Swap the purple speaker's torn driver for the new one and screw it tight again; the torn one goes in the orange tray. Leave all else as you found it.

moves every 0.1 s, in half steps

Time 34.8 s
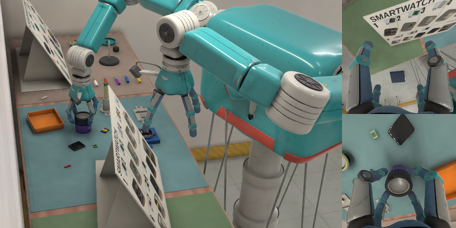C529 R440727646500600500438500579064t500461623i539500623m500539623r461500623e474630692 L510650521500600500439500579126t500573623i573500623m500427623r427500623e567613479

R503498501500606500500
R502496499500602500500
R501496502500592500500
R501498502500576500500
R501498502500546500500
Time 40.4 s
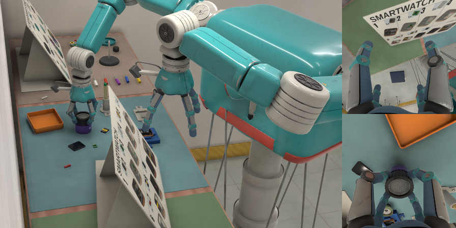C529 R440728646500600500570500572050t500469622i532500622m500532623r469500623e473629691 L510650521500600500439500579126t500573623i573500623m500427623r427500623e567613479

R503492501500508500500t500497500i503500500m500503500r497500500
R502492499500522500500t500496500i503500500m500503500r497500500
R500494500500542500500t500495500i504500500m500504500r495500500
R501496502500560500500
R503498501500578500500i503500500
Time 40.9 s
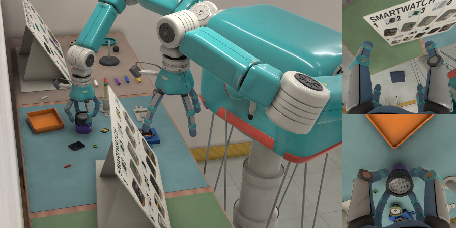C529 R440727646500600500588500548061t500463622i537500622m500537623r463500623e474629692 L510650521500600499439500579126t500573623i573500623m500427623r427500623e567613479

R503498501500590500500t500498501i502500501
R502498499500596500500
R500498500500598500500
R501498502500598500500
R501498502500596500500m500501501e499494498
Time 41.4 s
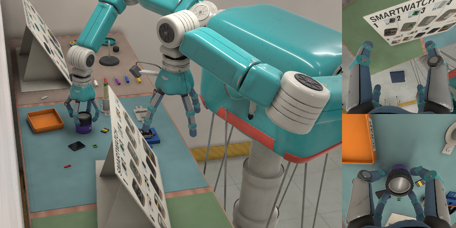C529 R440727646500600500596500471064t500461623i539500623m500538623r462500623e474630692 L510650521500600500439500579126t500573623i573500623m500427623r427500623e567613479

R502498499500596500500
R502498499500598500500
R501498502500598500500
R501498502500598500500
R501498502500598500500
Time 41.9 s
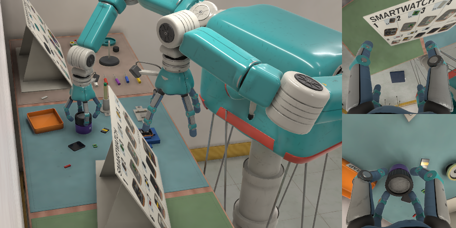C529 R440727646500600500528500404065t500461623i539500623m500539624r462500623e474629692 L510650521500600499439500579126t500573623i573500623m500427623r427500623e567613479

R502498499499596498500
R502498499499584498500
R501498502500570500500
R501498502500540500500
R503496501500514500500
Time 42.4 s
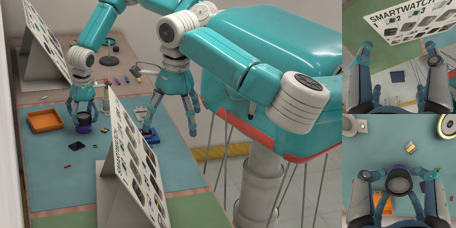C529 R440727646500600500462500407065t500461623i539500623m500539624r462500623e474630692 L510650521500600499439500579126t500573623i573500623m500427623r427500623e567613479

hold
hold
R500498500t500504500i495500500m500495500r504500501
R500500500t500505500m500494500
Rt500505500i495500500r505500501
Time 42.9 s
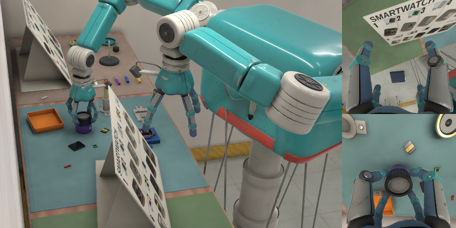C529 R440727646500600500460500408058t500464623i535500623m500535624r464500623e474630692 L510650521500600499439500579126t500573623i573500623m500427623r427500623e567613479

Rt500505500i494500500m500494500r505500500
Rt500504499i494500499m500494499r506500499
R501500502t500514495i480500493m500480493r520500493
R503506501t500521492i470500487m500470487r530500487
R503512501m500471487r529500487
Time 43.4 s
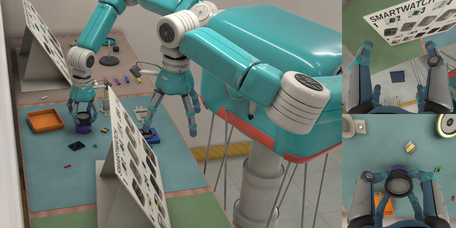C529 R440727646500600500460500408049t500469622i531500622m500531623r469500623e474630692 L510650521500600500439500579126t500573623i573500623m500427623r427500623e567613479

R503516501500496500500t500519493i473500488m500473488r527500488e492506490
R505520502500488500500t500518493i474500489m500474489r527500489
R505520502500466500500r526500489
R503518503499442498500t500519493i473500489m500473489r527500489
R503518503501418497500t500520493i472500488m500472488r529500488
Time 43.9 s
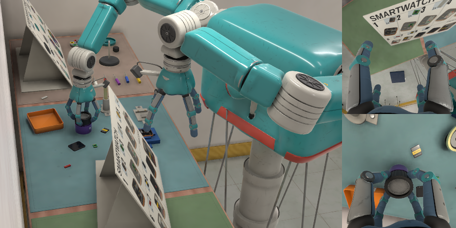C529 R440728646499600500491500400049t500469622i531500622m500531622r469500622e473630691 L511650521500600500439500579126t500573623i573500623m500427623r427500623e567613479

R503518503502406499500t500521492i470500487m500470486r530500486
R503518503500400500500
R503518503499398498500
R503518503501400497500
R504518505502400499500
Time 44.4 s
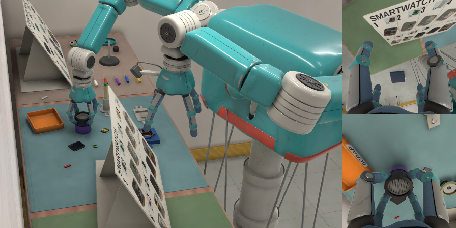C529 R440728645499600500567500426049t500469622i531500622m500530622r469500622e473630692 L511650521500600500439500579126t500573623i573500623m500427623r427500623e567613479

R504518505500400500500
R504518505501400497500e496504495
R504518505501398497500e495502493
R504518505502398499500
R504518505502398499500
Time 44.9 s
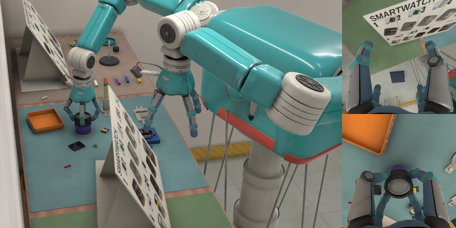C529 R440728645499600500598501518049t500469622i531500622m500530622r469500622e473630691 L510650521500600500439500579126t500573623i573500623m500427623r427500623e567614479

R504518505501404497500
R504518505499430498500
R506518504499458498500
R507518506501472497500
R505518507501476497500
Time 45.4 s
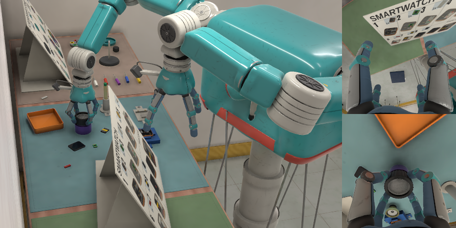C529 R440728645499600500578501563049t500469622i531500622m500530622r469500622e473630691 L510650521500600500439500579126t500573623i573500623m500427623r427500623e567614479

R504518505502476499500
R498500501500504500500
hold
hold
hold
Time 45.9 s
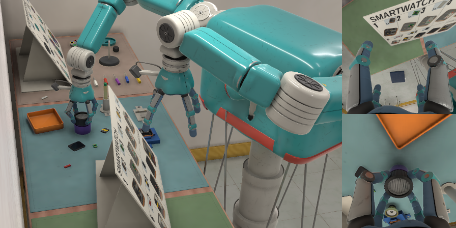C529 R439727645499600500578501563049t500469622i531500622m500530622r469500622e473630691 L510650521500600500439500579126t500573623i573500623m500427623r427500623e567614479

hold
hold
R503496503
R503492503501500497500
R501492502
hold
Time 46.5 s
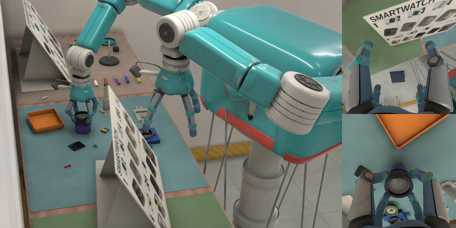C529 R440727646501600500578499563049t500469622i531500622m500530622r469500622e473629691 L510650521500600499439500579126t500573623i573500623m500427623r427500623e567613479

hold
hold
R502488499
R502478499
R501470502
R501470502
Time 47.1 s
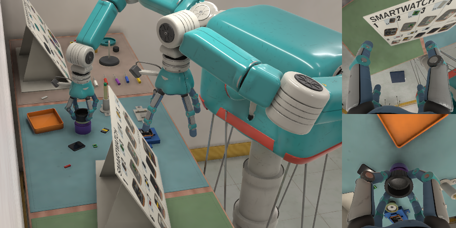C529 R440723645501600500578499563049t500469622i531500622m500530622r469500622e474628692 L510650521500600500439500579126t500573623i573500623m500427623r427500623e567613479

R501480502
R500490500
hold
Rt500520492i471500487m500471487r529500487
R500498504500502500500
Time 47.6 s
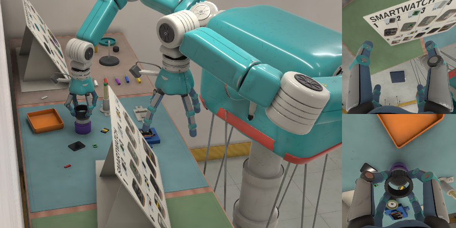C529 R440721645501600500578500563049t500469622i531500622m500530622r469500622e475626693 L510650521500600500439500579126t500573623i573500623m500427623r427500623e567613479

R495498524500512500500
R486498546500522500500
R476498568500532500500
R471500583500540500500
R469504590501544502500
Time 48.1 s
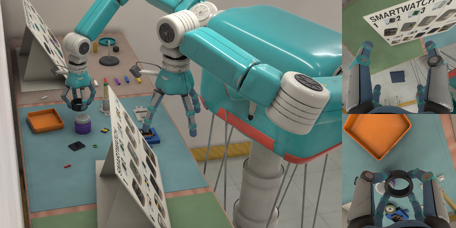C529 R436721657501600500588499547049t500469622i531500622m500530622r469500622e478624696 L510650521500600500439500579126t500573623i573500623m500427623r427500623e567614479

R470512586501544502500
R476536574500544500500
R484558556500544500500
R491558532500544500500
R496546512500544500500
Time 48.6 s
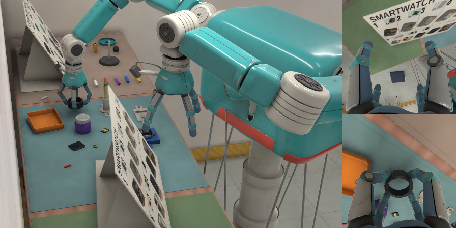C529 R429732676500600500600500503049t500469622i531500622m500530622r469500622e478629696 L510650521500600499439500579126t500573623i573500623m500427623r427500623e567614479

R501530504500536500500
R503520501501528502500
R502508499501516502500
hold
hold
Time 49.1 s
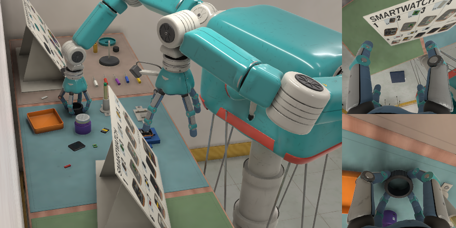C529 R429736676500600500598500481049t500469622i531500622m500530622r469500622e476632695 L510650521500600500439500579126t500573623i573500623m500427623r427500623e567613479

Rt500516495i477500491m500477491r523500491
Rt500505499i492500498m500492498r508500498
Rt500499500i501500500m500501500r499500500
R500498500t500498500i502500500m500502500r498500500
R501488502t500497500i503500500m500503500r497500500
R501474502t500497500i503500500m500503500r497500500
R500460500
R501452497i503500500m500503500r498500500
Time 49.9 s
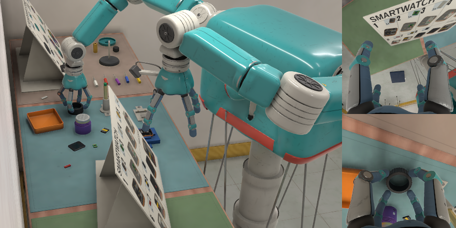C529 R429732676500600500598500481057t500464622i535500623m500535623r465500623e478629696 L510650521500600499439500579126t500573623i573500623m500427623r427500623e567614479

R505434485t500499500r498500500
R513424467t500499500m500502500
R523436439t500498501
R531460416i501500501m500501501r499500501
R535478404
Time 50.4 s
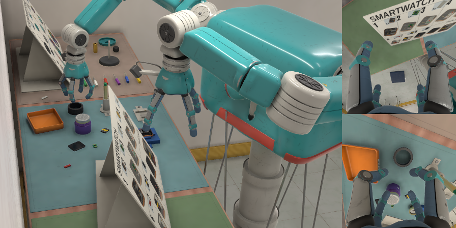C529 R433717664500600500598500481062t500462623i537500623m500537623r463500623e481622698 L510650521500600499439500579126t500573623i573500623m500427623r427500623e567613479

R533486407e478504479
R529490422
R522492442
R514496471
hold
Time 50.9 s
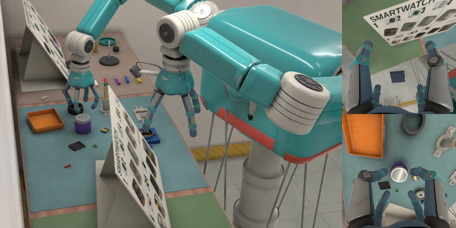C529 R439715646500600500598500481063t500462623i538500623m500538624r462500624e477623694 L510650521500600500439500579126t500573623i573500623m500427623r427500623e567613479

hold
hold
R503520501
R504540500
R504542500
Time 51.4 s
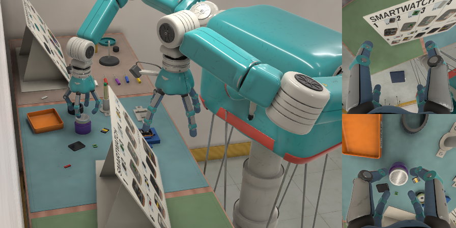C529 R440721646500600500598500481063t500462623i538500623m500538624r462500624e475625693 L510650521500600499439500579126t500573623i573500623m500427623r427500623e567613479

R504532499
R502524499
R503516501
R501508502
hold
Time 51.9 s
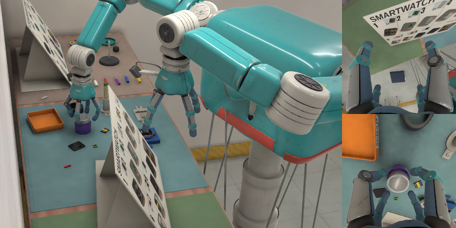C529 R440726646500600500598500481063t500462623i538500623m500538624r462500624e474628692 L510650521500600499439500579126t500573623i573500623m500427623r427500623e567613479

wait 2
Rt500509500i491500500m500491500r509500500
R503500501t500503499i496500499m500496499r504500499
Rt500507499i490500498m500490498r510500498
Rt500505500i494500500m500494500r506500500
R500496500t500504500i496500500m500496500r504500500
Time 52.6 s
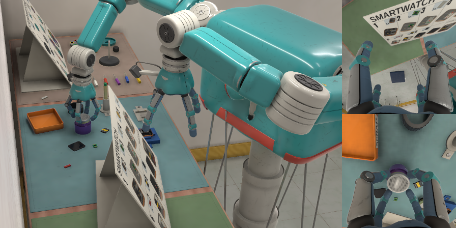C529 R440726646500600500598500481050t500468623i531500622m500531622r469500623e474629692 L510650521500600500439500579126t500573623i573500623m500427623r427500623e567613479

Rt500504501i497500501m500497501r500500501
Rt500503499i495500499m500496499r505500499
Rt500507497i489500496m500489496r512500496
R501490502t500511495i484500493m500484493r518500493
R501482502m500485494
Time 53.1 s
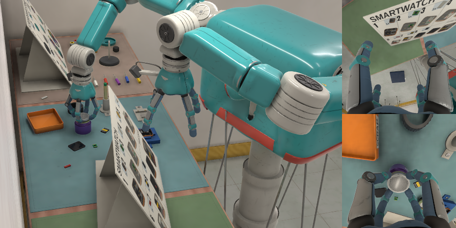C529 R440725646500600500598500481043t500471623i528500622m500527622r472500623e474628692 L510650521500600500439500579126t500573623i573500623m500427623r427500623e567613479

R500476500i485500495r516500494
R502476499i486500495m500487495
R503484501t500510497
R503494501499500498500
hold
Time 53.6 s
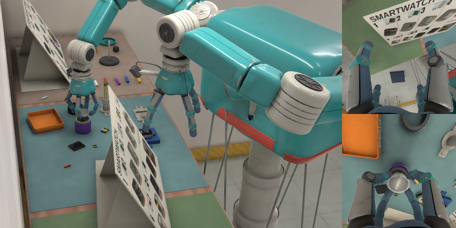C529 R440722646501600500598499481043t500471623i528500622m500527622r472500623e475626693 L510650521500600499439500579126t500573623i573500623m500427623r427500623e567613479

hold
hold
hold
R477498486
R450498468
R429498451
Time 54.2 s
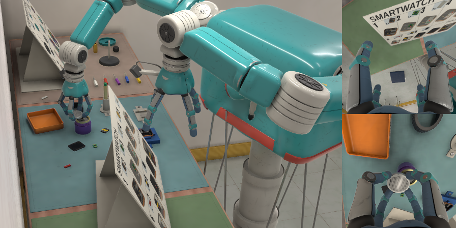C529 R433722641501600500598499481043t500471623i528500622m500527622r472500623e472629690 L510650521500600499439500579126t500573623i573500623m500427623r427500623e567613479

R419504444
R422526445
R434546453
R458558472
R481558490e488540464
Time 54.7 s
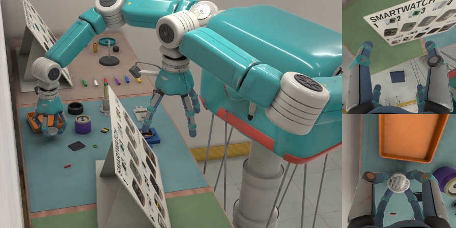C529 R416731629501600500598499482043t500471623i528500622m500527622r472500623e462643673 L510650521500600500439500579126t500573623i573500623m500427623r427500623e567613479

R495544498e493526477
R500524500e498512490
hold
R503502501
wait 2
Rt500505499i492499498m500494499r508499498
R501500502t500501500i499500500m500499500r501500500
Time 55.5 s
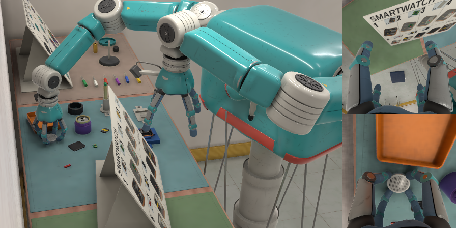C529 R415737629500600500598500482044t500470623i528500623m500528623r471500623e461646670 L510650521500600500439500579126t500573623i573500623m500427623r427500623e567614479

Rt500498500i501500500m500501500r498500500
R501498502t500497500i503500500m500503500r497500500
R503488501t500496500i504500500m500504500r496500500
R503476501t500493500i508500500m500509500r492500500
R501464502i508500500
R503456503
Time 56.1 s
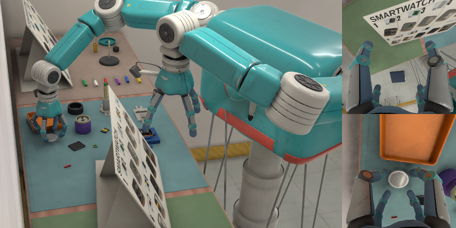C529 R415732629500600500598500482060t500463623i536500623m500536623r464500623e462644671 L510650521500600500439500579126t500573623i573500623m500427623r427500623e567614479

R512440508
R524428516m500502500
R546436533
R569456548i500500501
R578474555
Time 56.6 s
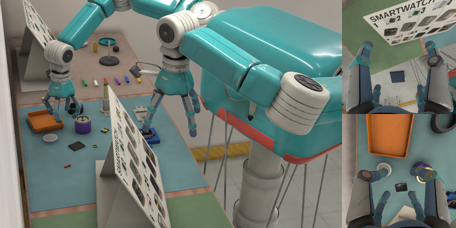C529 R425719636500600500598500481063t500462623i538500623m500538623r462500623e468632684 L510650521500600500439500579126t500573623i573500623m500427623r427500623e567614479

R577484553
R565488543
R548492533500500500500
R526496516
R509496505
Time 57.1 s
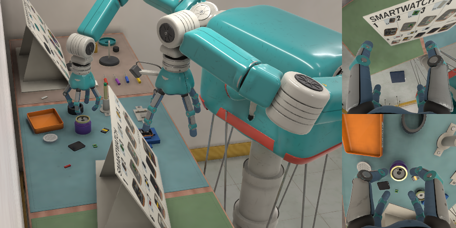C529 R440716646500600500598500481063t500462623i538500623m500538623r462500623e477624694 L510650521500600499439500579126t500573623i573500623m500427623r427500623e567614479

hold
hold
R501520502
R501540504
R501544504
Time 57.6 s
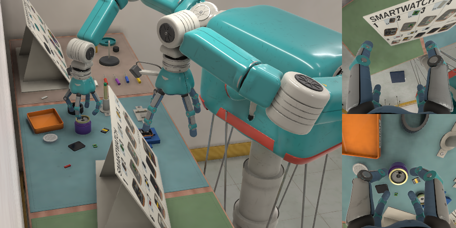C529 R440722646500600500598500481063t500462623i538500623m500538623r462500623e475626693 L510650521500600499439500579126t500573623i573500623m500427623r427500623e567614479

R499534503e489510489
R503524501
R502514499
R501508502
hold
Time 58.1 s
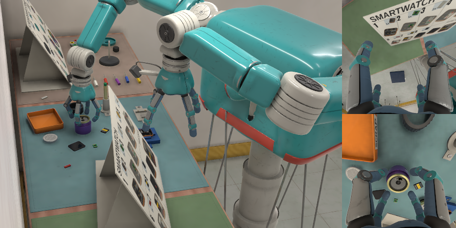C529 R440727646500600500598500481063t500462623i538500623m500538623r462500623e473629691 L510650521500600499439500579126t500573623i573500623m500427623r427500623e567614479

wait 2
R502498499t500508501i491500500m500492501r508500501
R502500499t500501500i497500499m500498500r502500500
Rt500505499i491500498m500492499r508500499
R501498502t500505500i494500500m500495500r505500500
Rt500504500i496500500
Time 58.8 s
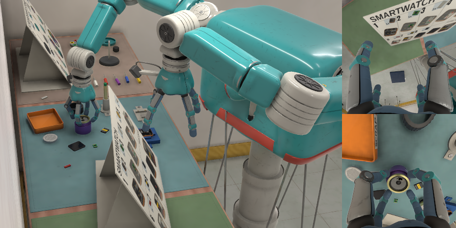C529 R440728646500600500598500481051t500467622i531500622m500532622r469500623e473629691 L510650521500600500439500579126t500573623i573500623m500427623r427500623e567614479

Rt500503501i497500501m500496501r504500501
Ri499500500m500499500r501500500
R503496501t500505499i492500498m500493498r508500498
R501486502t500509497i486500495m500487495r514500495
R500472500t500511496i483500494m500484494r517500494
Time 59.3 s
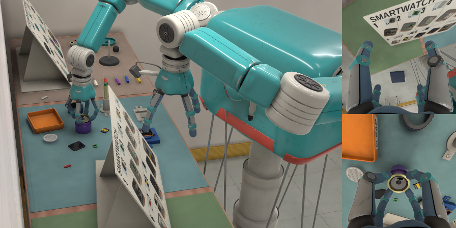C529 R440727646500600500598500481044t500471623i528500623m500528623r471500623e474629692 L510650521500600500439500579126t500573623i573500623m500427623r427500623e567614479

R500462500i485500494m500486495r516500494
R500460500
R501474502
hold
Rt500510497i485500495m500487495r514500495
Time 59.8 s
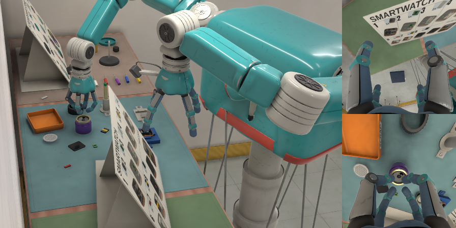C529 R440720646500600500598500481023t500480620i515500618m500516618r485500618e476625693 L510650521500600499439500579126t500573623i573500623m500427623r427500623e567614479

R502498499t500494503i510500504m500510504r490500504
Rt500489503i516500505m500515505r484500505
Rt500481503i525500505m500523505r476500505
Rt500486501
hold
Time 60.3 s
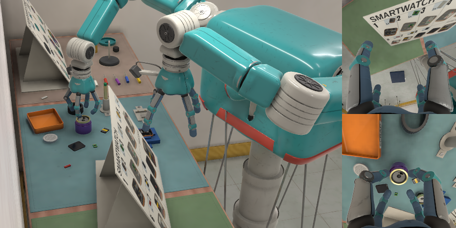C529 R440720646500600500598500481055t500465623i533500623m500533623r467500623e476625693 L510650521500600499439500579126t500573623i573500623m500427623r427500623e567614479

Rm500505500
hold
hold
hold
R500500500
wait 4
R501498502
hold
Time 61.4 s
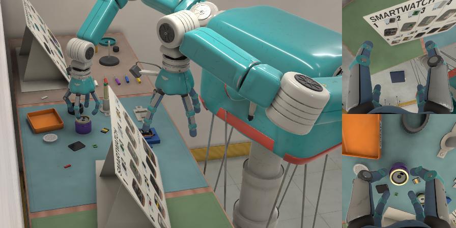C529 R440721646500600500598500481063t500462623i538500623m500538623r462500623e475626693 L510650521500600500439500579126t500573623i573500623m500427623r427500623e567614479

R503498501
R503498501
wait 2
R503512501
R506524500
R506526500
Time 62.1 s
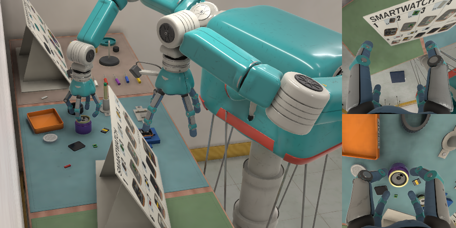C529 R440723646500600500598500481063t500462623i538500623m500538623r462500623e475627693 L510650521500600500439500579126t500573623i573500623m500427623r427500623e567614479

R502518499
R500514500
R501510502
R503506501
hold
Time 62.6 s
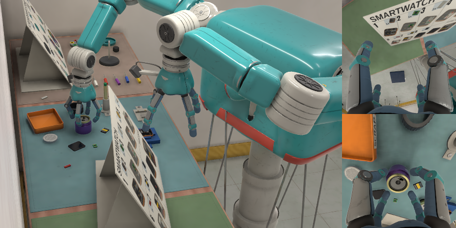C529 R440728646500600500598500481063t500462623i538500623m500538623r462500623e473629692 L510650521500600499439500579126t500573623i573500623m500427623r427500623e567614479

hold
hold
R500498500t500508500i492500500m500492500r508500500
Rt500502500i498500500m500497500r503500500
Rt500506499i491500498m500491498r509500498
Rt500505500i495500500m500495500r505500500
